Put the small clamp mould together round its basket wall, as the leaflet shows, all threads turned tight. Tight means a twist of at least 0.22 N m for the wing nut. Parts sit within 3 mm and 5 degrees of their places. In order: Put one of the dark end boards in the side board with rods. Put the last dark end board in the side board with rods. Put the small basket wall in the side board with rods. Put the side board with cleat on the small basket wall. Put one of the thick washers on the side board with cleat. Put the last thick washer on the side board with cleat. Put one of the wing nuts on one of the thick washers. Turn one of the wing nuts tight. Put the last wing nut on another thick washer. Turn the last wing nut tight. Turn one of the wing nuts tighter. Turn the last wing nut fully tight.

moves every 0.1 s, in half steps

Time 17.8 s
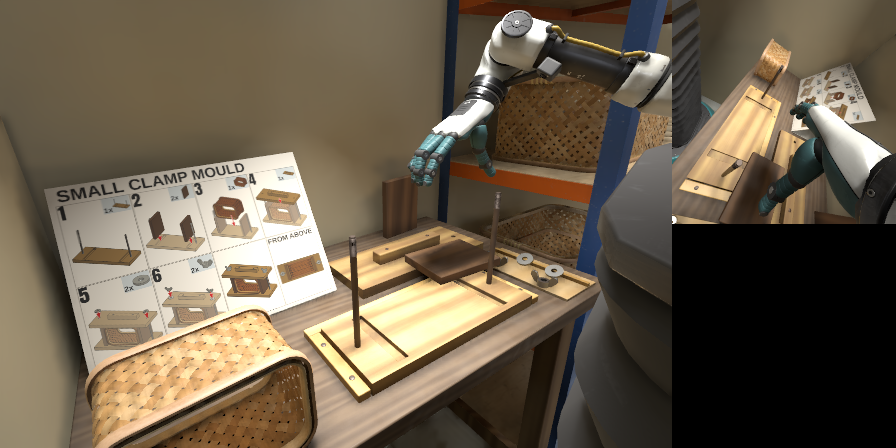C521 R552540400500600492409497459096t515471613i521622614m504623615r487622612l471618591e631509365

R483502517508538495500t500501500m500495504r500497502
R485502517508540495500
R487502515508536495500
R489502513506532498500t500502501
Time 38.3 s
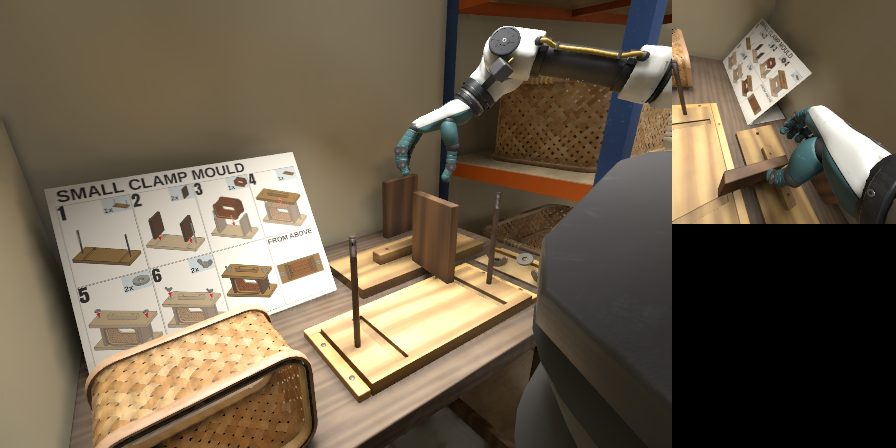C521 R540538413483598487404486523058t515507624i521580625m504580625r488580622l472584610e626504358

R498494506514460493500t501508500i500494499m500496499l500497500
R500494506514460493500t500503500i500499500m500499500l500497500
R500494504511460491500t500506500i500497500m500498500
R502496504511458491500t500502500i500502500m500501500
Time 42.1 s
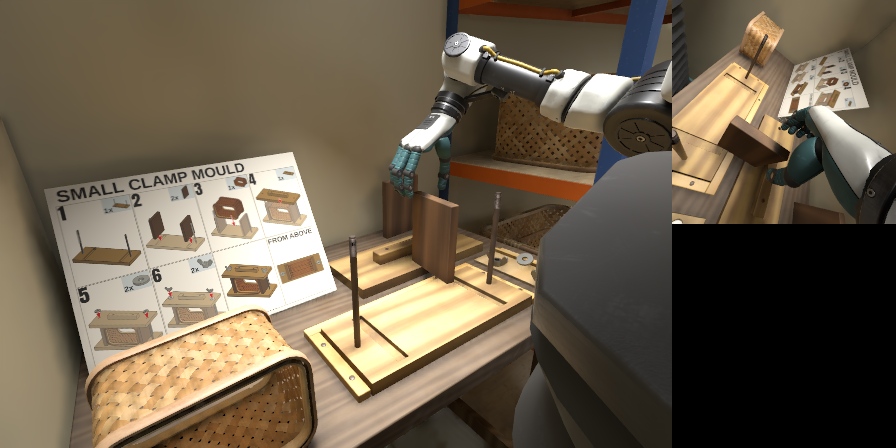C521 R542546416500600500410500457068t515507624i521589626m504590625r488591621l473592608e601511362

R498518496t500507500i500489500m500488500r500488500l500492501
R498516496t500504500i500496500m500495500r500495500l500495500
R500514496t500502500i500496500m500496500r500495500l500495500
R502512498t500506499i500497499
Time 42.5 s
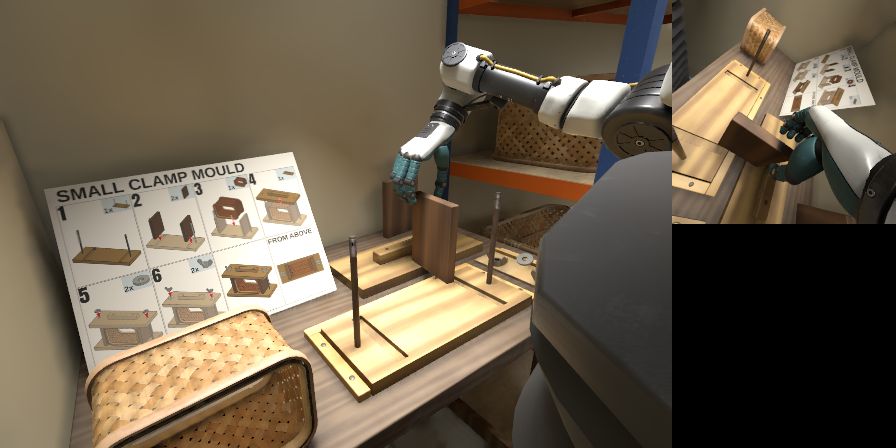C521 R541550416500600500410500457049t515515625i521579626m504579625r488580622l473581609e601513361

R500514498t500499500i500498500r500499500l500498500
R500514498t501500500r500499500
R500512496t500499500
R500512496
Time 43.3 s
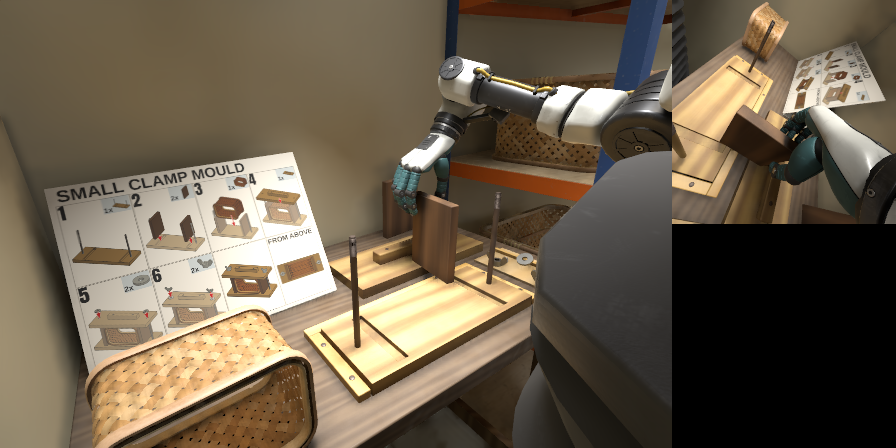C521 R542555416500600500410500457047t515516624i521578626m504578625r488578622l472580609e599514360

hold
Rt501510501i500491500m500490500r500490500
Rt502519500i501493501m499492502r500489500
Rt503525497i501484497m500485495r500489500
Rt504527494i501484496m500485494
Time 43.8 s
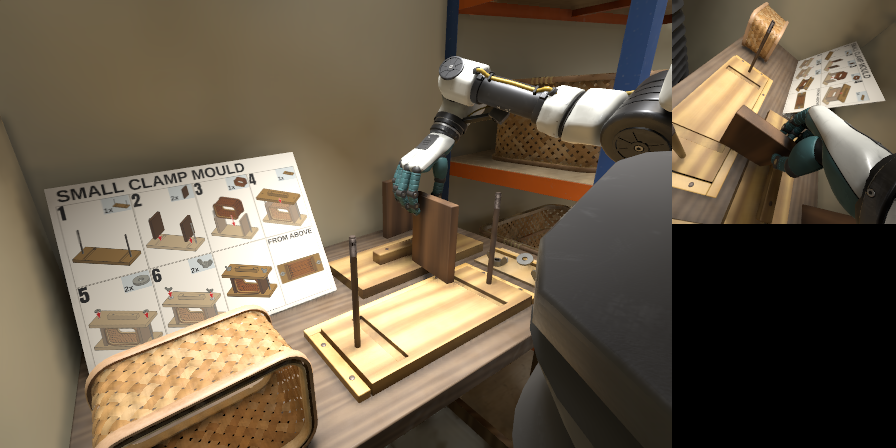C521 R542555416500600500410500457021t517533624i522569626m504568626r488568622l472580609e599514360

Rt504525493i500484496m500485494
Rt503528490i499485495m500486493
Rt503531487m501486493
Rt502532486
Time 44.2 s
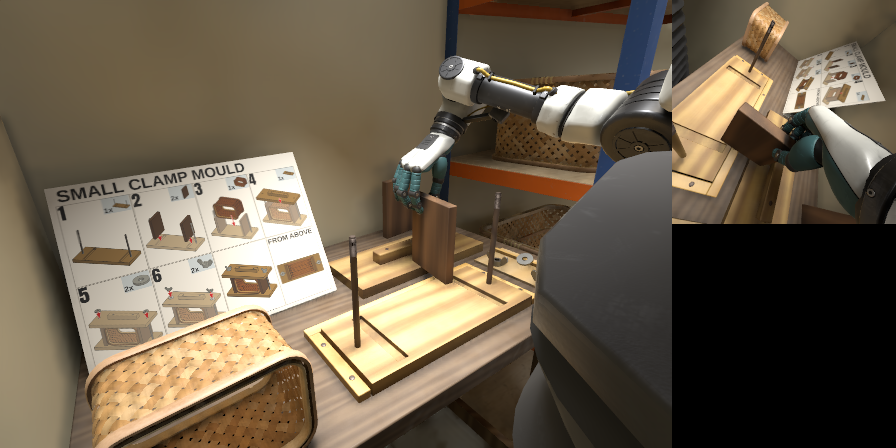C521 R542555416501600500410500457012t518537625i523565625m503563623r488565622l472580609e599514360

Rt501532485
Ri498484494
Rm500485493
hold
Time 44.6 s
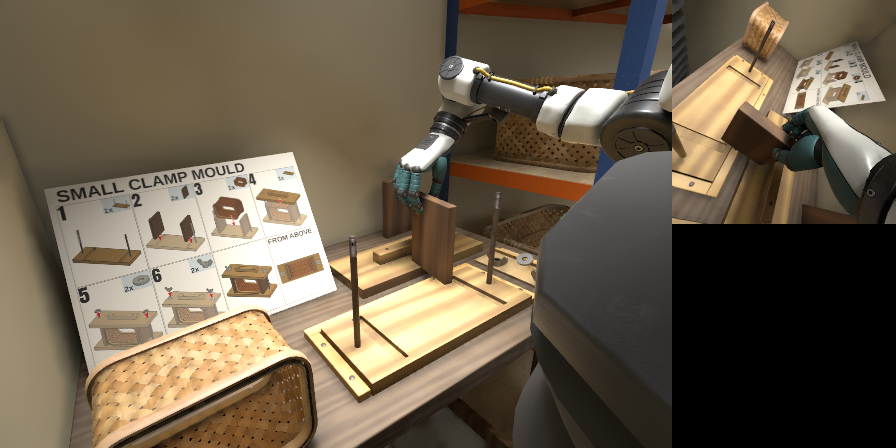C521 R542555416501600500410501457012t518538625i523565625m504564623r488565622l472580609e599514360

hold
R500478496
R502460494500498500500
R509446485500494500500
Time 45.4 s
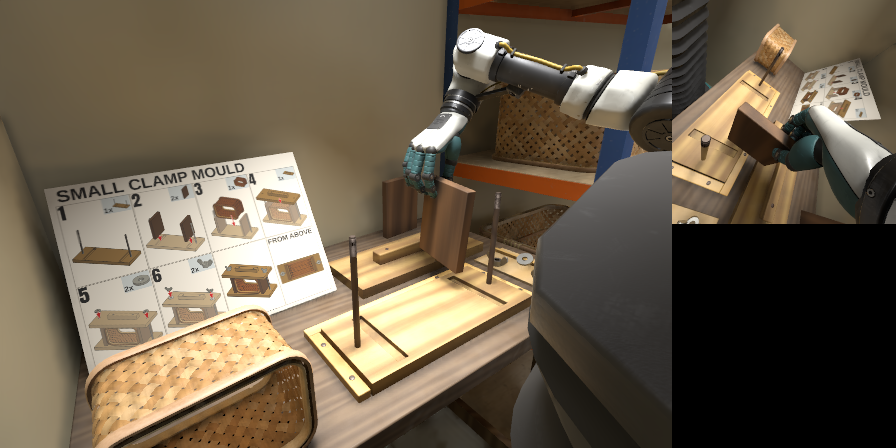C521 R546546410502600499414501450011t519538625i522566625m503563623r488565622l472580609e611510361

R549496428493480492500
R536516445494486494500
R523530464496490496500
R511534481498494498500
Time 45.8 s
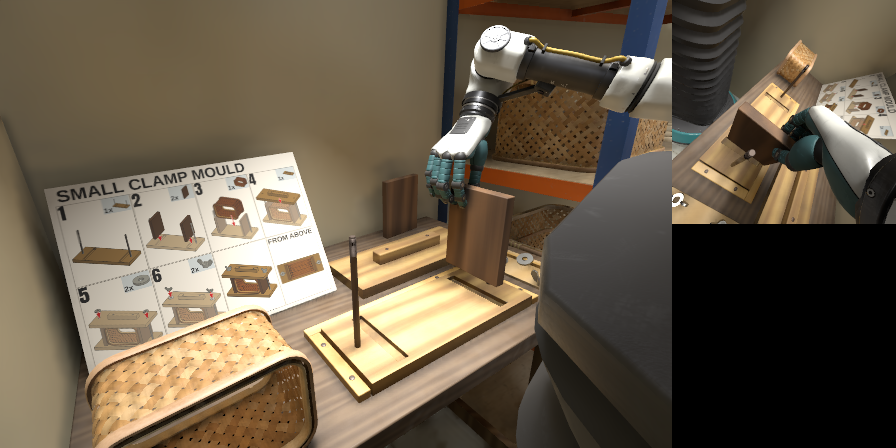C521 R555548397507600496420503440011t519538625i522566625m503563623r488565622l472580609e622508358

R503528492
R500516496
hold
hold
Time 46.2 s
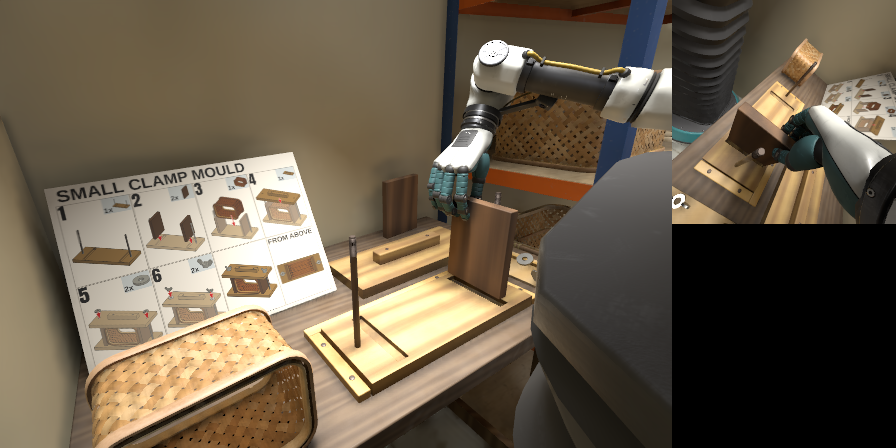C521 R556552396507600496421503438011t519538625i522566625m503563623r488565622l472580609e621510356

hold
R498498498498498498500
R498504498498496498500
R498506500498494498500
R500506500500496498500
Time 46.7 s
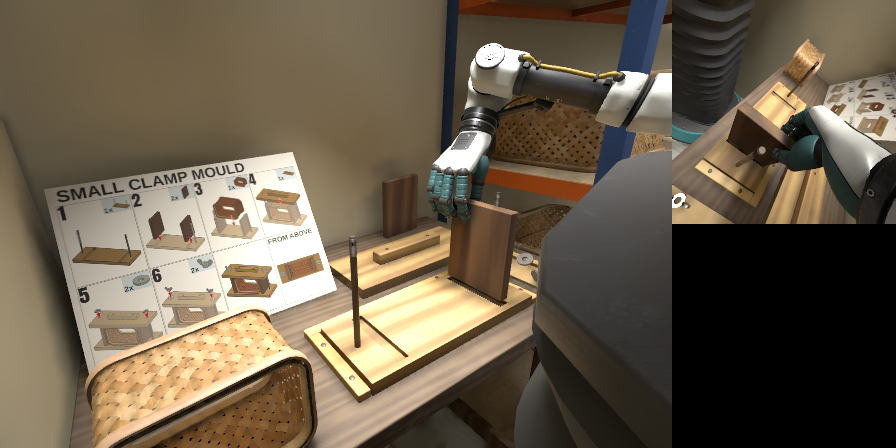C521 R556553396508600495423503437011t519538625i522566625m503563623r488565622l472580609e619511356

R498504498
R500504496
R500506496
R500506498
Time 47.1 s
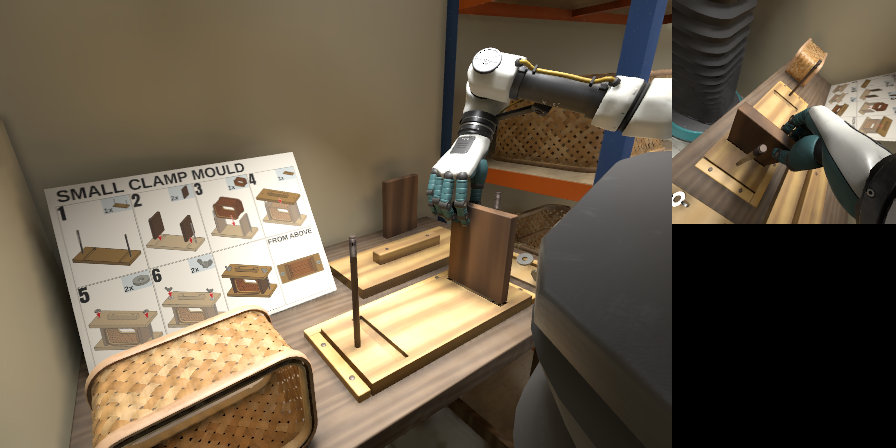C521 R556555396509600495423504436011t519538625i522566625m503563623r488565622l472580609e618512356

R498508498
R498508498
R498508498
hold
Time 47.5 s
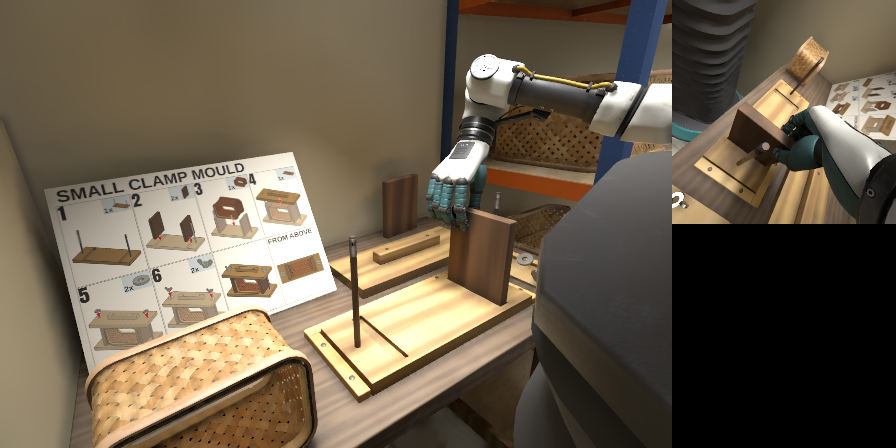C521 R556557396509600495423504436011t519538625i522566625m503563623r488565622l472580609e617514355

hold
R500496498
hold
hold
hold
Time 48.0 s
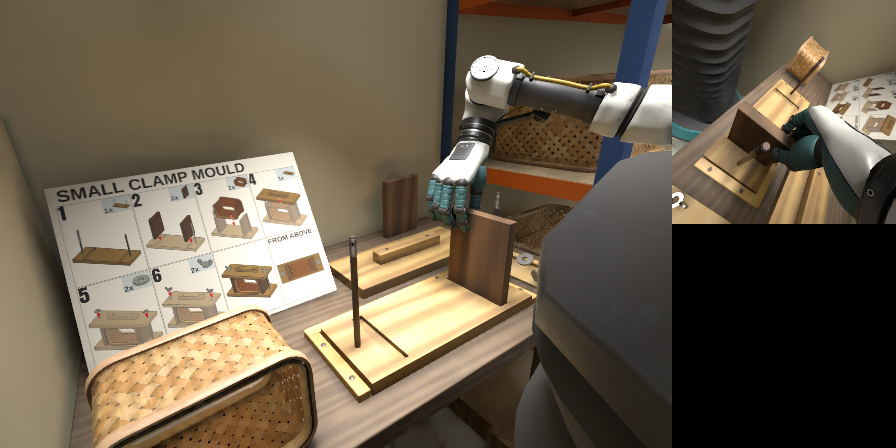C521 R556557396509600495423504436011t519538625i522566625m503563622r488565622l472580609e617514355

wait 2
Rt500521491i499489496m501491496
Rt500505498i500497499m500498499
Rt500498500i500501500m500501500r500502500l500502500
Rt500497500i500504500m500504500r500504500l500504500
Rt499492500i500507501m500507501r500507500l500507500
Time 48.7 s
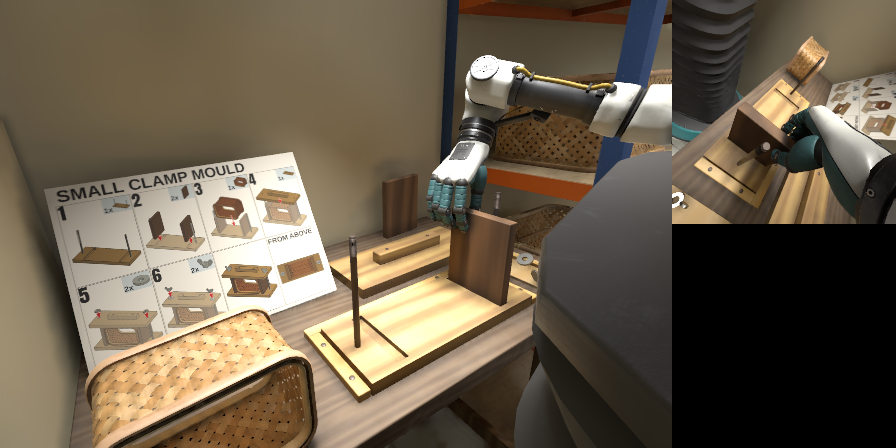C521 R556557396509599495423504436018t519534625i522569625m503566623r488568622l472583609e617514355

Rt497474499i500520500m500520502r500512500l500515497
Rt497474499i499519500m501520502r500517500l500514496
Ri499511500m501513501r500513500l500507498
Rt499493500i499501500l500499501
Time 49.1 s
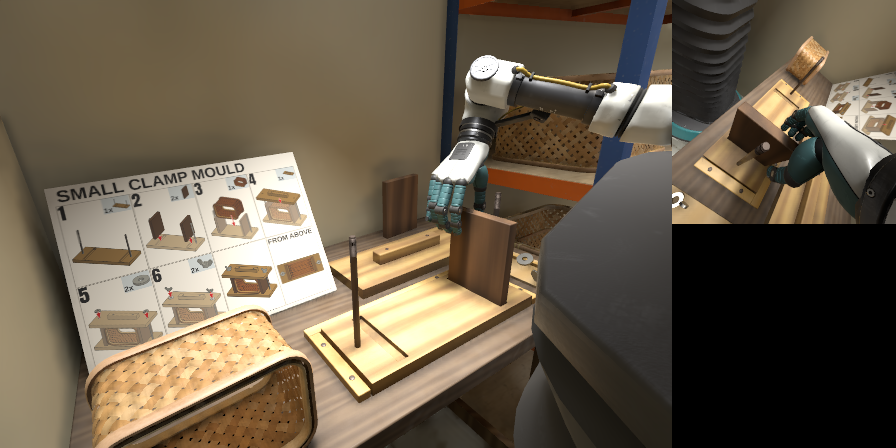C521 R556557396509599495423504436061t516510624i522587625m503585625r488584622l472597606e617514355

Rl500495502
Rl500493503
Rl499498501
Rl499500500
hold
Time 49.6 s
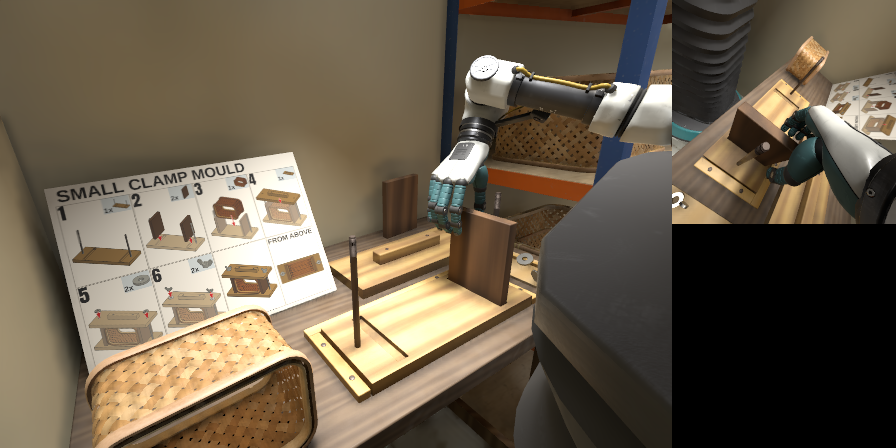C521 R556557396509599495423503436062t515508625i521585625m504585625r487586622l472591609e617514355

R500490498l500499500
R500466498l501497500
R500440498
R498422498500502500500
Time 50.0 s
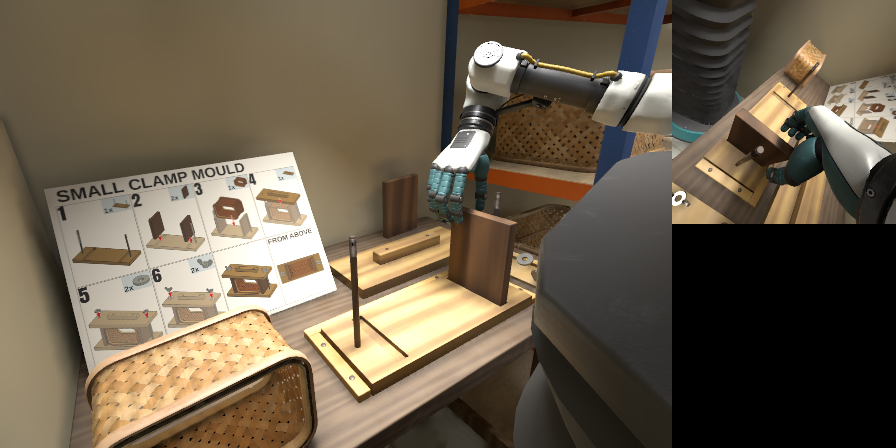C521 R556550396509599495423504436062t515508625i521585625m504585625r487586622l472587609e618511356

R498418504500506500500
R495430516502518502500
R492444533504528504500
R490460549506536506500
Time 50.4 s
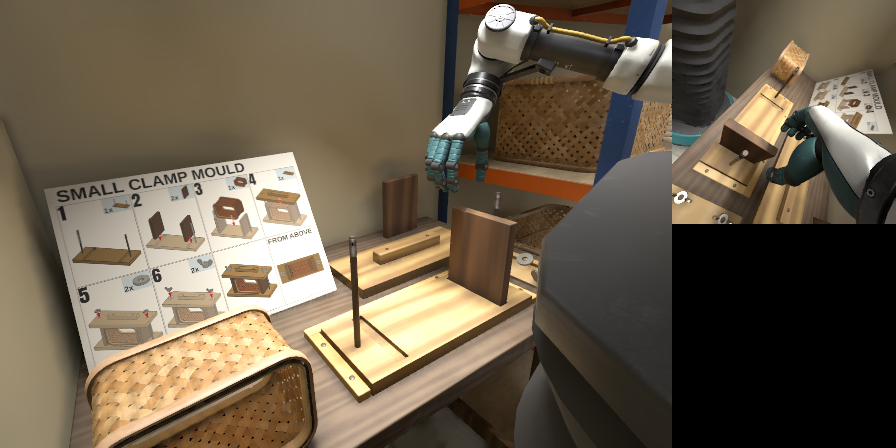C521 R555538400507600496416503447062t515508625i521585625m504585625r487586622l473587609e623503361

R491470561507540508500
R491478569507542508500
R491484573507542510500
R492488575507542510500
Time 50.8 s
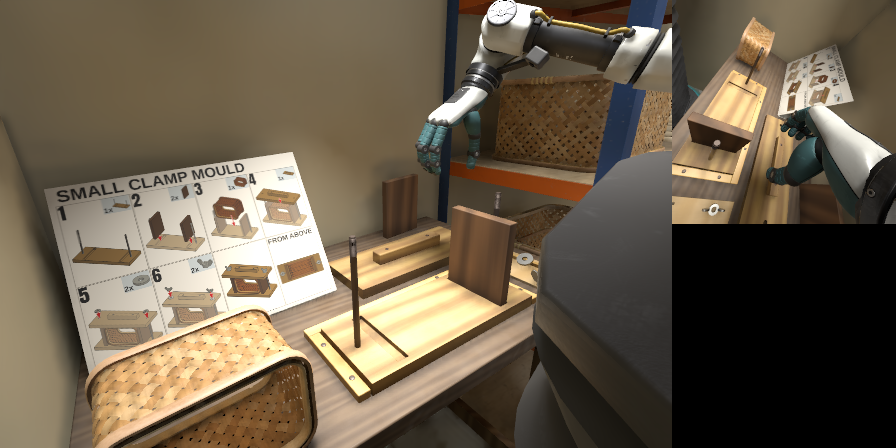C521 R553535414501600499404500471062t515508625i521585625m504585625r487586622l473587609e624499363

R492490577507542510500
R492494579507542510500
R494494579507540510500
R494496577507540510500
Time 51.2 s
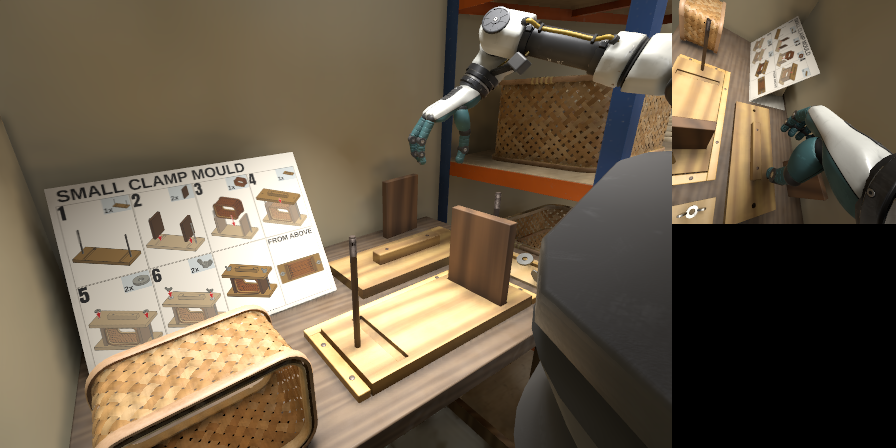C521 R552534429495600503400495498062t515508625i521585625m504585625r487586622l473587609e620500365

R496496577507542510500
R494498577507542510500
R496500579507542512500
R496500577507540512500
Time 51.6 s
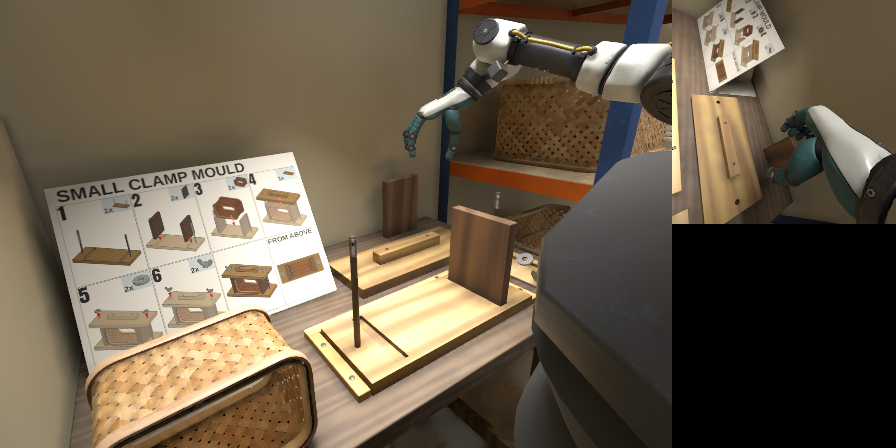C521 R551534445489599508404487525062t515508625i521585625m504585625r488586622l473587609e614502366

R498502574507542512500
R495504573507542512500
R495506571507542512500
R495508569505540512500
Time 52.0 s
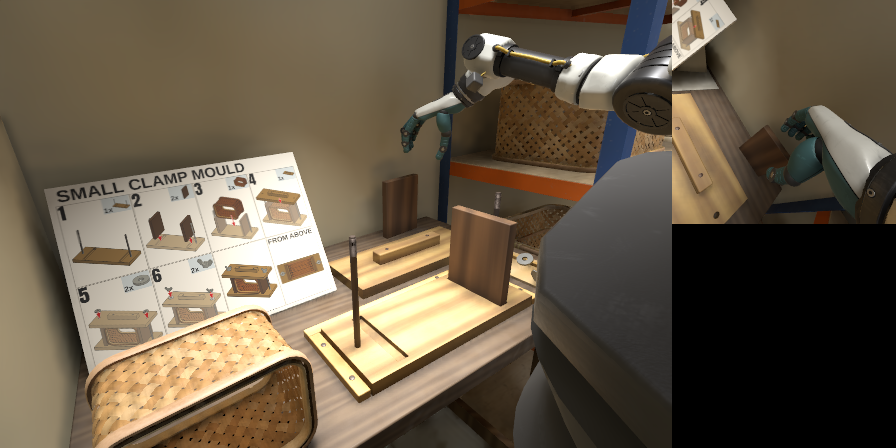C521 R550536460485598515415479549062t515508625i521585625m504585625r488586622l473587609e607503367

R495512565505540512500
R497518562505542512500
R496526554505540512500
R495534544505536512500
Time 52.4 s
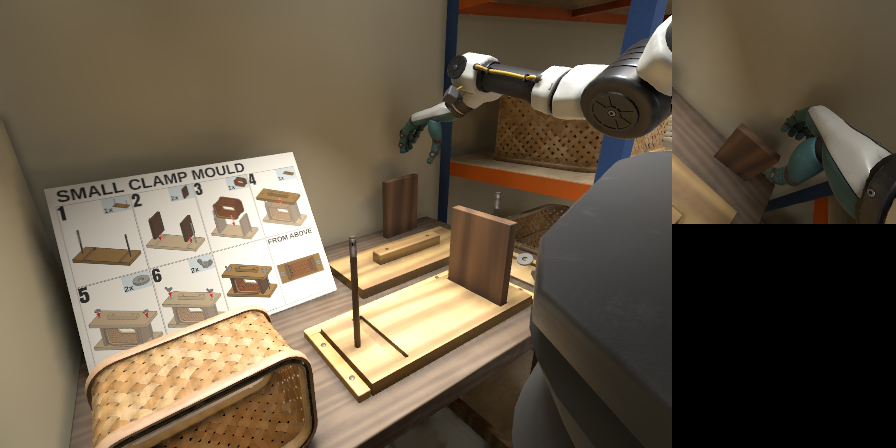C521 R549540472482596521433472568062t515508625i521585625m504585625r488586622l473587609e597504369

R494538531503530508500
R497538514502518504500
R498532502502508502500
hold
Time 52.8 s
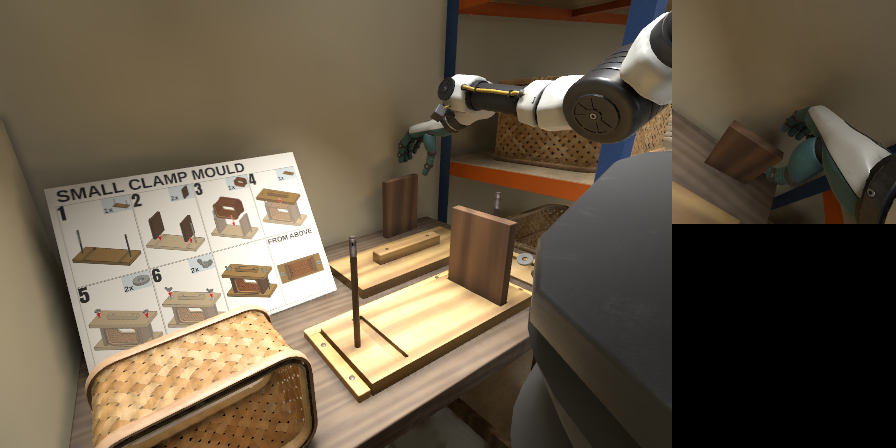C521 R548548475481595524441469575062t515508625i521585625m504585625r488586622l473587609e591505368

R500504496
hold
hold
R500516496
R498538496500498500500
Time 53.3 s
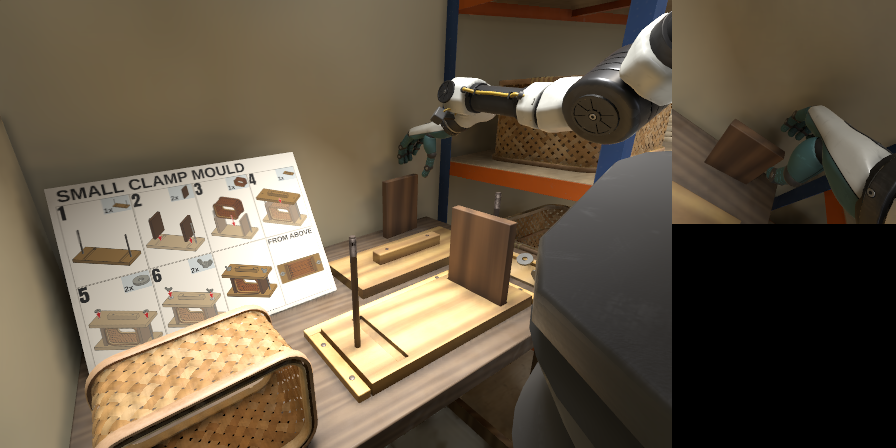C521 R548548475481595524441469575062t515508625i521585625m504585625r488586622l473587609e591506368

R498552496
R498548496
R500538496
R500526496
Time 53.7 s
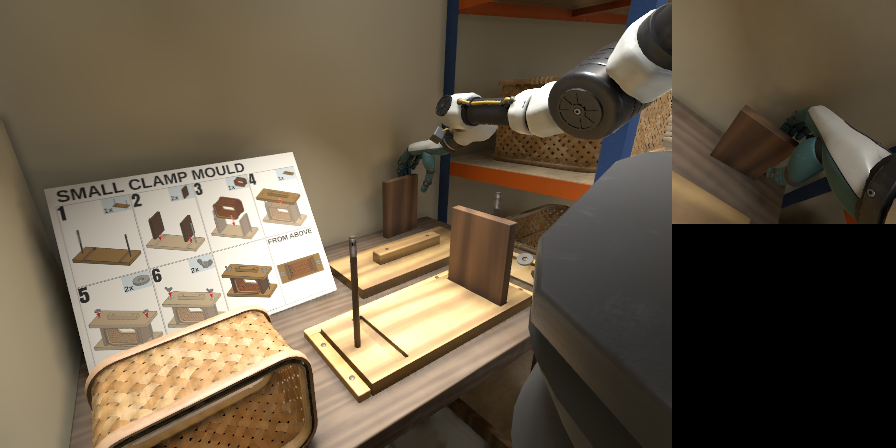C521 R548559476481595524441469574062t515508625i521585625m504585625r488586622l473587609e586504369

R502512494
hold
R502496494
hold
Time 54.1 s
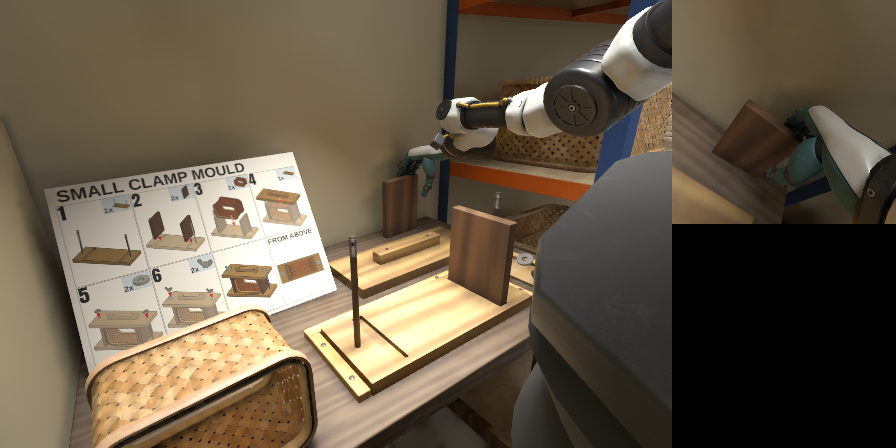C521 R548561475481595524441469574062t515508625i521585625m504585625r488586622l473587609e585503370

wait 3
R500494494
hold
R501494492
hold
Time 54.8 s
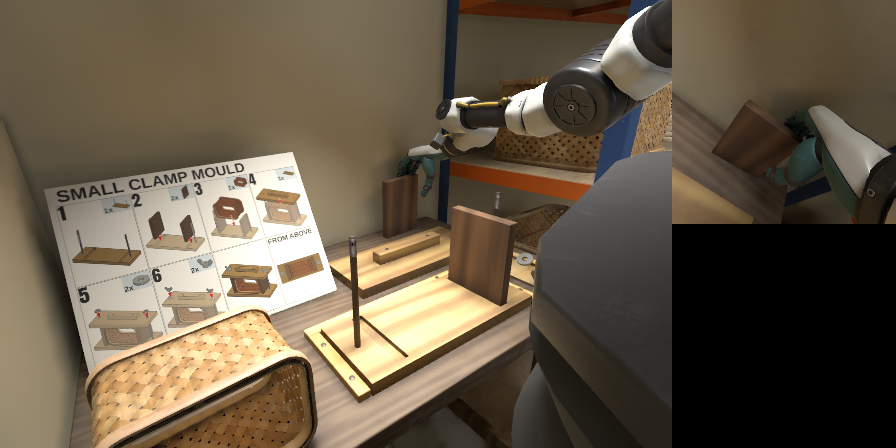C521 R548561475481595524441469574062t515508625i521585625m504585625r488586622l473587609e585503370

R502494494
hold
hold
Rt501513500i500487500m500490501r500487500
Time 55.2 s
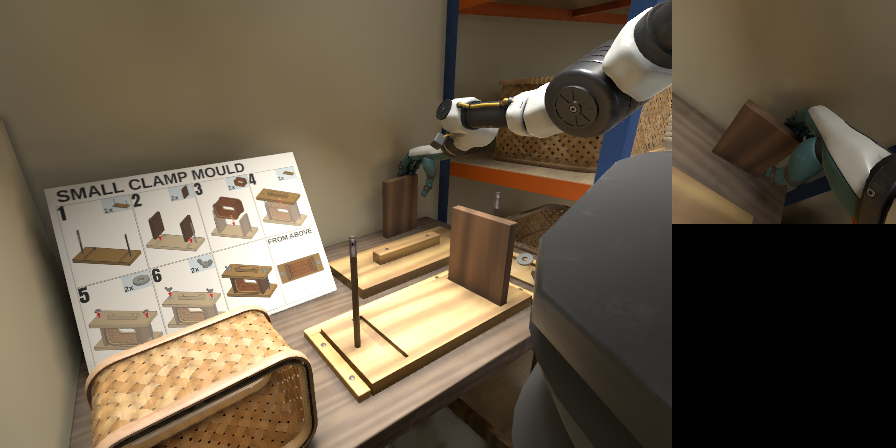C521 R548561475481595524441469574062t515508625i521585625m504585625r488586622l473587609e585504369

Rt502524501i502493502m499493503r499488500
Rt503530497i502484498m500485496r499488500
Rt503529495i501484497m500485496r500489499
Rt503525493i499484497m501485495
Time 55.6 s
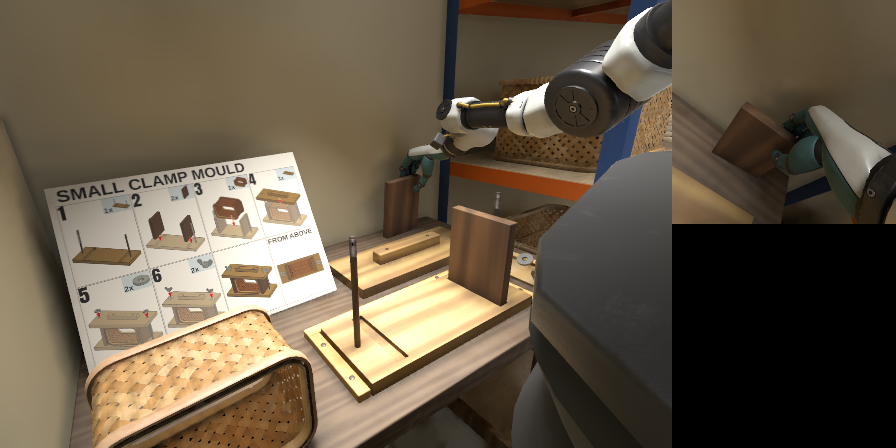C521 R548561475481595524441469574017t518537623i523568625m503569623r487571622l472587609e585504369

Rt503523492i498485495m501487495
Rt503529487i498485495m501486493r501497500
Rt502529487i499485495r501496500
Rt501530486r501495500
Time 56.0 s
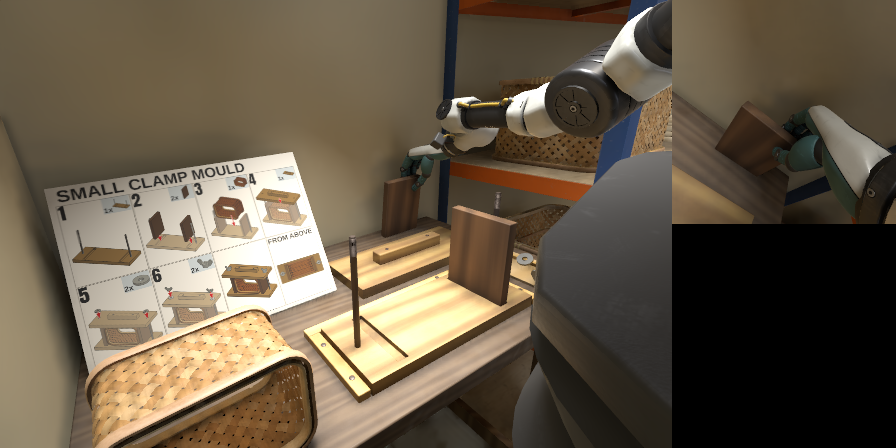C521 R548561475481595524441469574012t519539624i522567625m504566622r488565622l472587609e585504369

R500494496500500500500t499530486m501488495
hold
Rr499498499
hold
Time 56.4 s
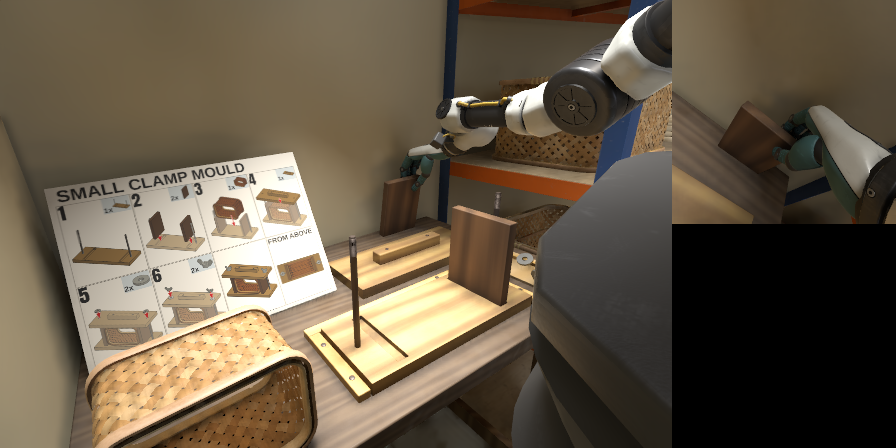C521 R548561475481595523440470574012t519539624i523567625m504565622r488564622l472587609e585503370

R501482492
R505464488
R511440483500498500500
R512422477498494498500
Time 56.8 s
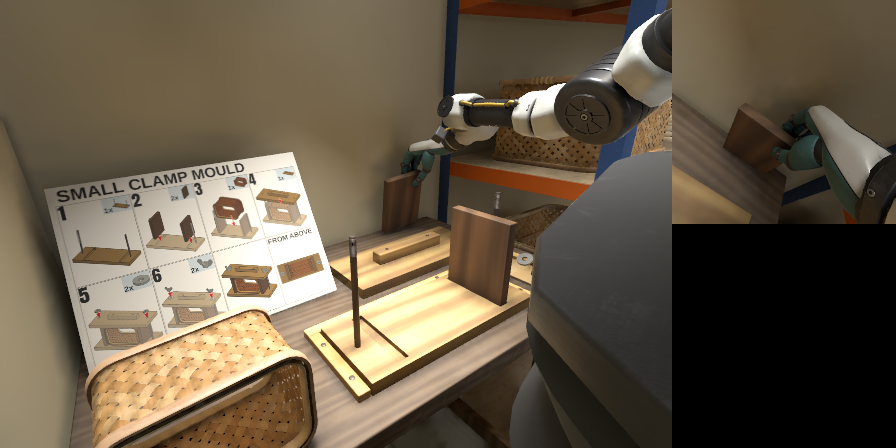C521 R549556474481595523440470574012t519539624i523567625m504565622r487564622l472588609e590506368

R512404471496488496500r501503500
R507392465492484497500r502504500
R507382461492482497500r502505500
R507380457492482497500r500501500
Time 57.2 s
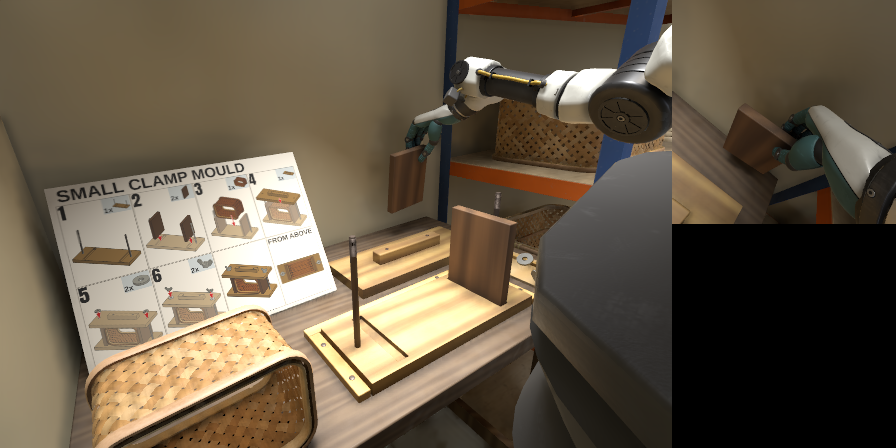C521 R551538469482597518433474570012t519539624i523567625m504565622r489568622l472588609e600505368

R507382455492482497500r499498500
R507382453492484497500
R507388455492486497500
R507396457494486496500
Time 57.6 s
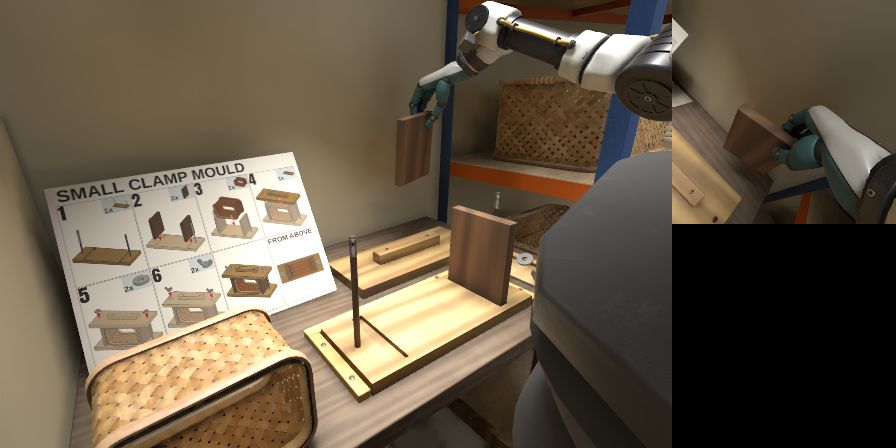C521 R552517460483598512426479564012t519539624i523567625m504565622r488566621l472588609e609498370

R505418465494488498500
R504440474
R503464484498496500500
R501480490498498500500
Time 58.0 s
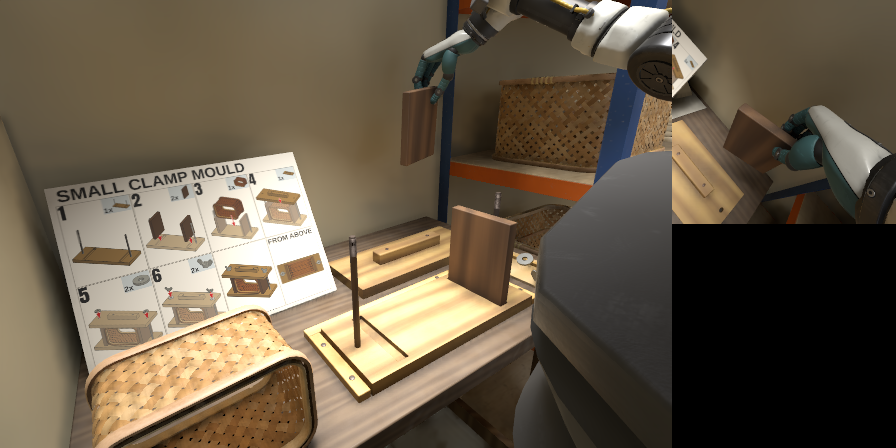C521 R553506455484598509422482560012t519539624i523567625m504565622r488566621l472588609e613493371

hold
hold
hold
hold
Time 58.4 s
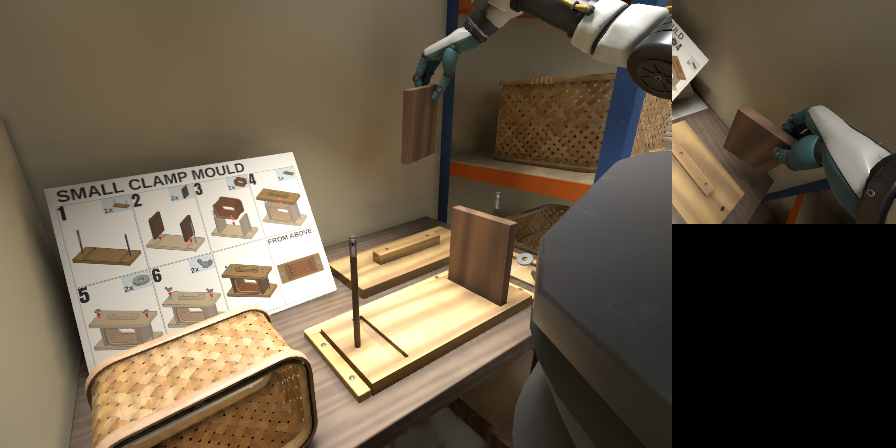C521 R553505455484598508422482560012t519539624i523567625m504565622r488566621l472588609e613493372

hold
R498496498
hold
hold
hold
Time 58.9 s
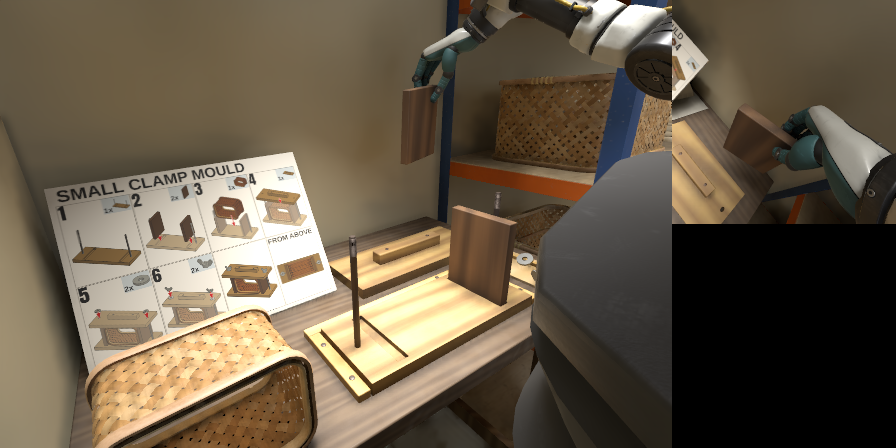C521 R553505456484598508422482560012t519539624i523567625m504565622r488566621l472588609e612493372

hold
B497501506
B491502516
B484503529
B477504540
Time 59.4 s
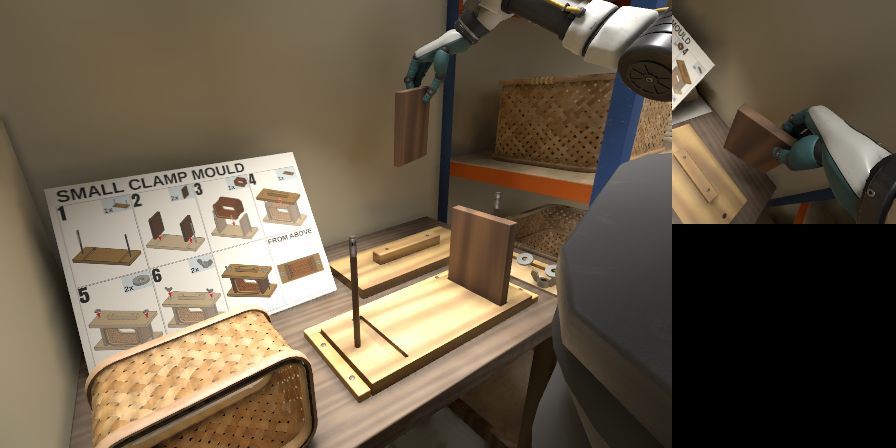C521 R548506454483598507420483558012t519539624i523567625m504565622r488566621l472588609e610493371

B472505550
B466506560
B462507569
B459507574
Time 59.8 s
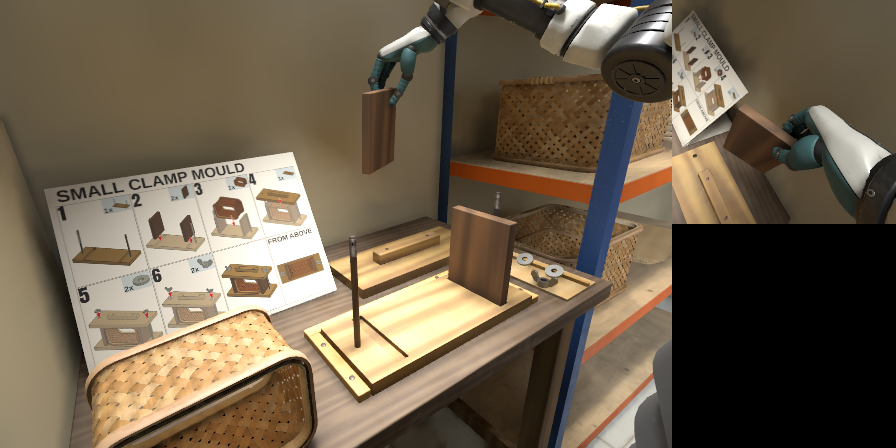C521 R525505437482598504411482542012t519539624i523567625m504565622r488566621l472588609e600493367

B457507578
B454507582
B454507583
B454507581
